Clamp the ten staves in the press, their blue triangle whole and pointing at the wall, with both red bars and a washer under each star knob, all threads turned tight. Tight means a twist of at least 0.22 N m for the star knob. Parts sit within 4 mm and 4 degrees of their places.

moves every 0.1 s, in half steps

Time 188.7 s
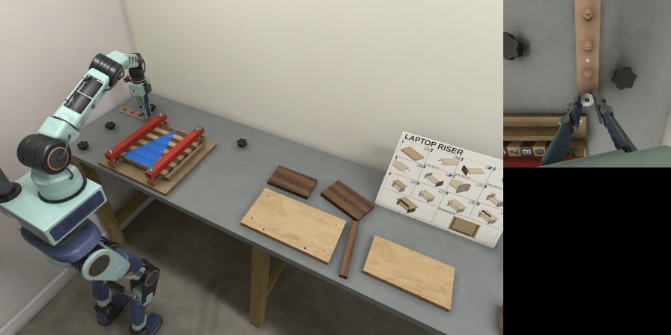C544 R370736599500600500525500597027e373636516

R493430461500496500500
R490434437500494502500
R486448417500494502500
R485466405498492502500
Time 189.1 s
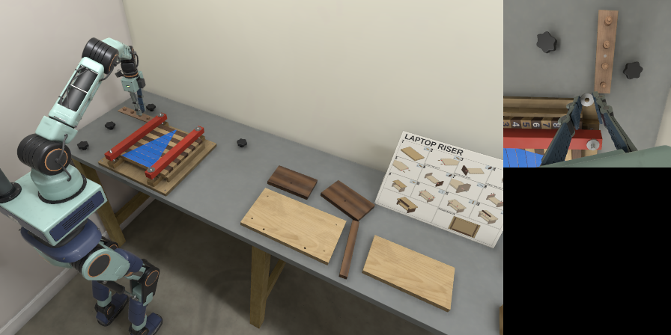C544 R368722587500600501522499598027e378618505

R485480399498492500500
R483484399498492500500
R483486397496492502500
R483486397496492502500
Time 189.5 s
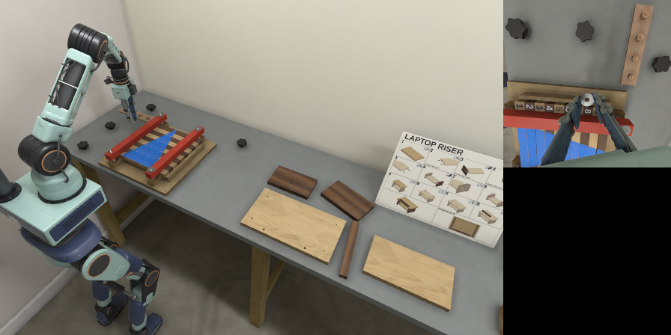C544 R365718564501600501515499599027e378602490

R483488399498492502500
R483488399498492500500
R483486401498490500500
R483486401498490502500
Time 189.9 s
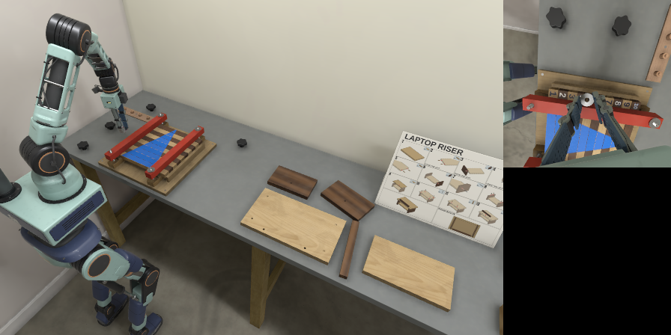C544 R361715539501600501508499600027e375589475

R483486399498492502500
R483486397498492502500
R483486401498492500500
R483490407498492500500
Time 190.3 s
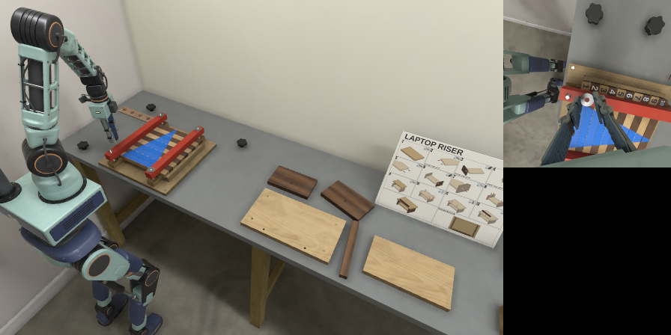C544 R357712517501600501502499600027e365580458

R487504427498494502500
R491516453498496502500
R497516480
R498510496
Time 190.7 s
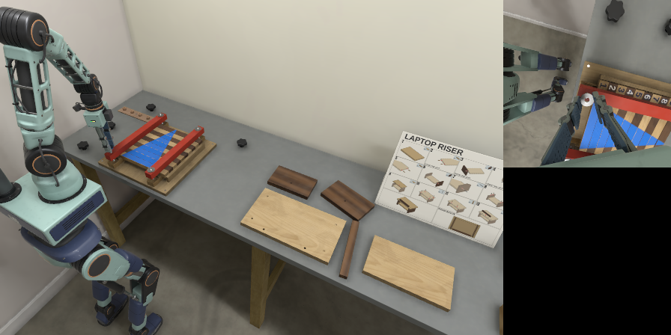C544 R356715508500600501499499600027e359577452

R500504500
hold
hold
R500500500
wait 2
R500502500
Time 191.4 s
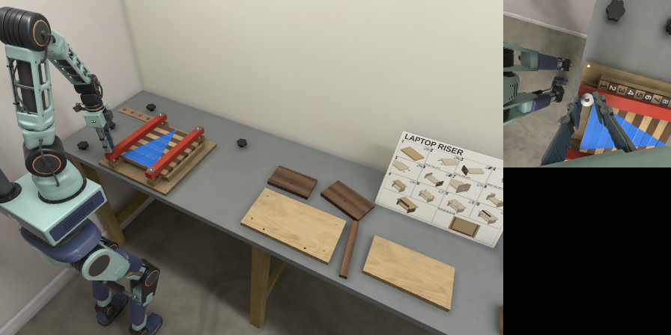C544 R356715508500600500499500600027e360577452

R498506500
R498508500
R498508502
R500510502
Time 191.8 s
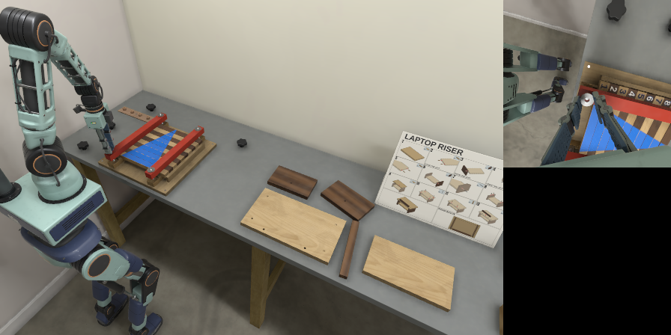C544 R356717508500600500499500600027e361578454

R500510500
R500508500
R500500500
R500496500
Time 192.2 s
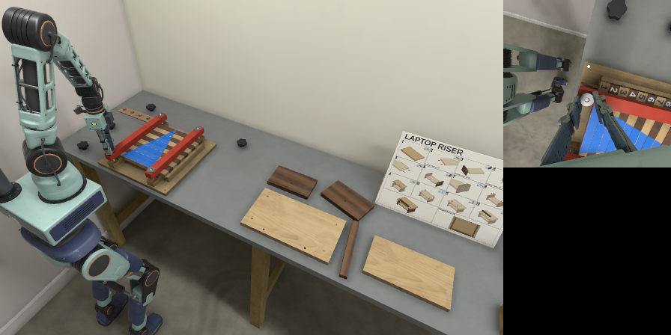C544 R356718508500600500499500600027e362578455

hold
hold
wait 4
R498502500498500500500
R498504500
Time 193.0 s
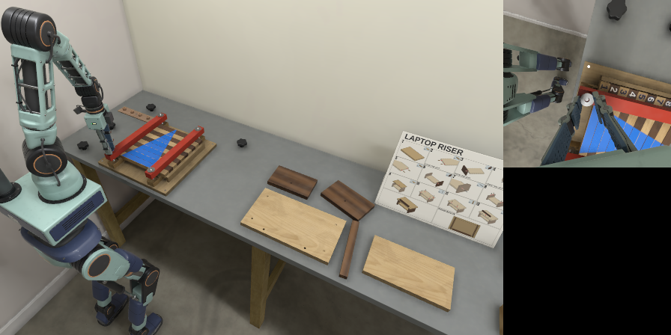C544 R356718508500600500499500600027e362578455

R500506502
R500506500
R500506500
R500504500
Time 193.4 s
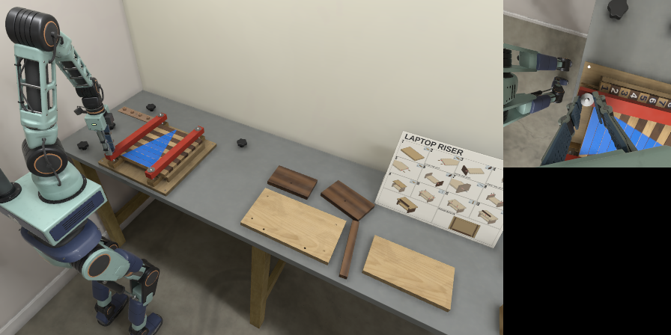C544 R355719509500600500499500600027e363579456

hold
hold
R500500500500500500511
hold
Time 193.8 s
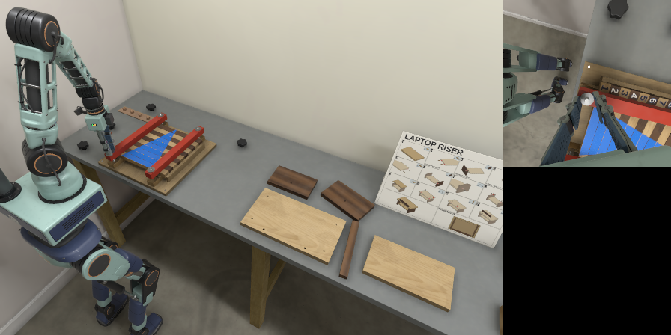C544 R355719508500600500499500600029e364579457

hold
hold
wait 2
R494478504
R483458513500498500520
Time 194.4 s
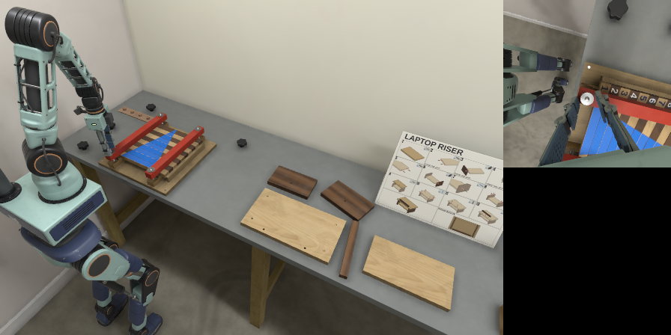C544 R355717509500600500499500600038e362578455

R460460529
R437476546500498500500
R424498555500496500500
R420514554500496500500
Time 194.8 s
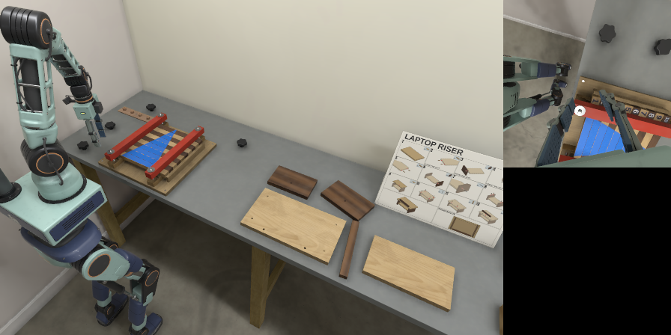C544 R343712517501600500497500600058e360579459

R422524555
R422526555502496502500
R424526553
R424524553502496500500
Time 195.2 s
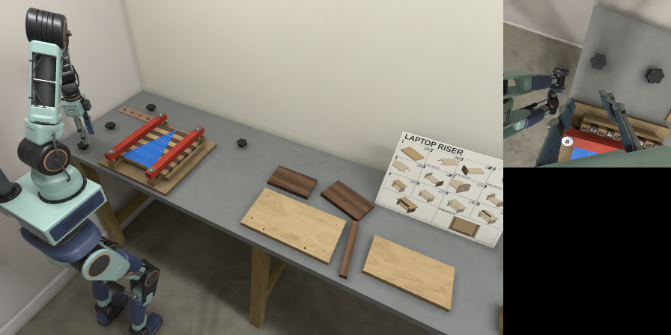C544 R325717529500600499495501600058e361586477

R424526553
R426528551500498500500
R449534534500498502500
R473538518502498502500
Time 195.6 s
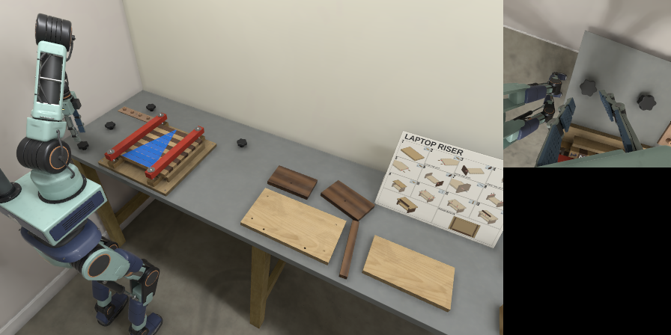C544 R310724539501600499493501600058e355595492

R492526505
R498510502
hold
hold
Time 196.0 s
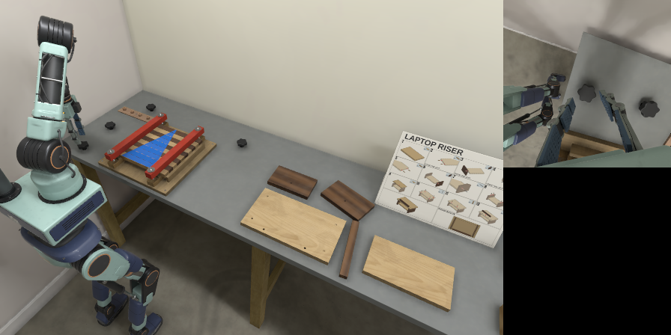C544 R309727540500600499492501600058e354597494

hold
R500518498
R498534498
R498538500
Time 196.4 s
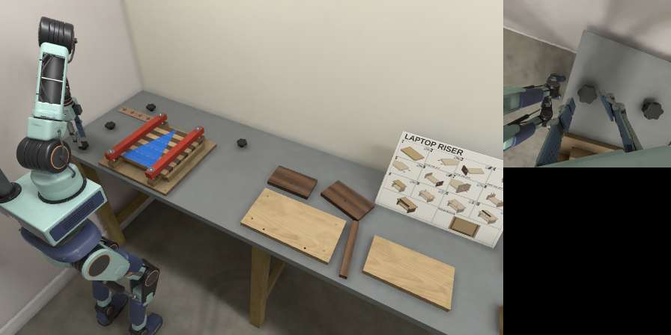C544 R309730539500600500493500600058e353599496

R498532500
R500528500
R500526500
R500516500
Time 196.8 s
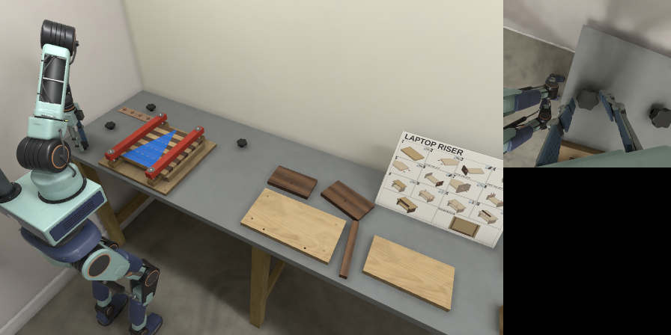C544 R309738540500600500493501600058e352602500

hold
hold
R500500500500500500475
hold
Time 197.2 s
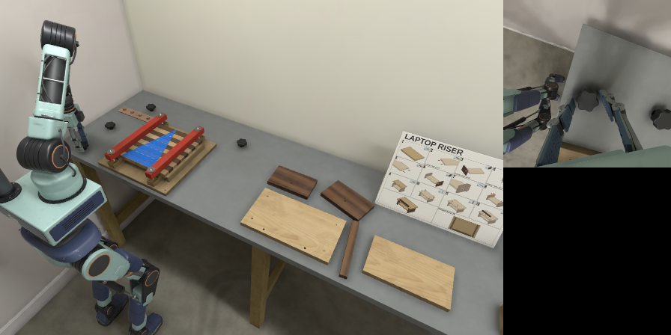C544 R309738540500600500492500600055e352602500

hold
hold
hold
hold
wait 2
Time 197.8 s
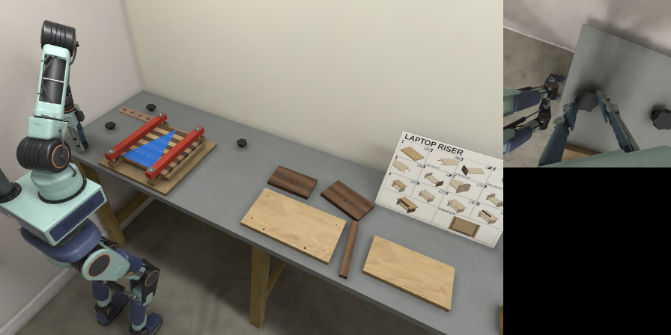C544 R309738540500600500492500600042e352602500

R500470500
R504438502
R523420510500494500500
R547422519500486500500
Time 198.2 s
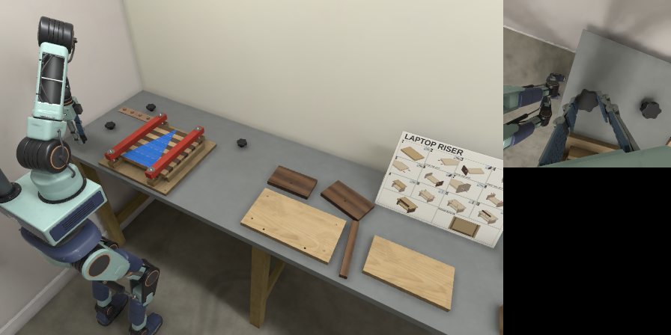C544 R311727540500600500491500600042e355597494

R574444531500480500500
R593466541500476500500
R599480543498474500500
R599482541498476500500
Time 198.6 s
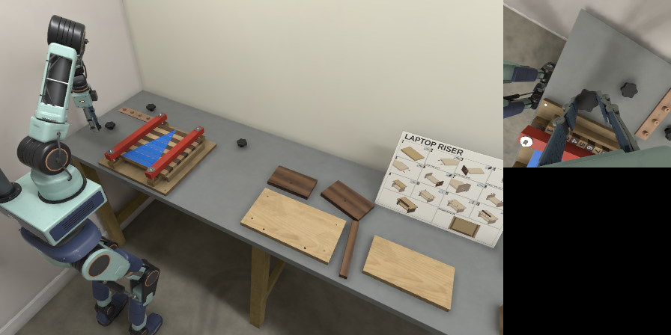C544 R330718549500600500474500596042e367595489

R599480541500476500500e559516492
R599480541502474498500e557518492
R601480543502474498500e551520494
R597480543500474500500
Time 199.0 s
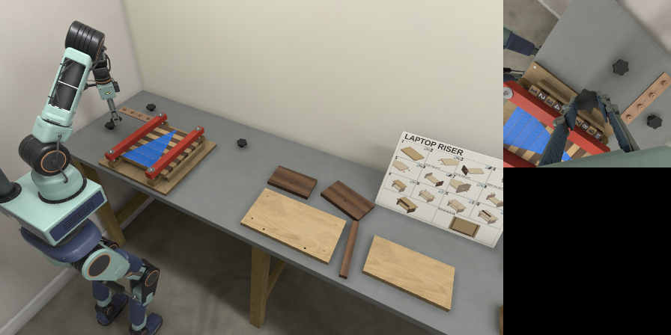C544 R351713558500600500456500590042e379599487

R599478545500474500500
R599480543500474498500
R599480541500474498500
R597480541500474498500
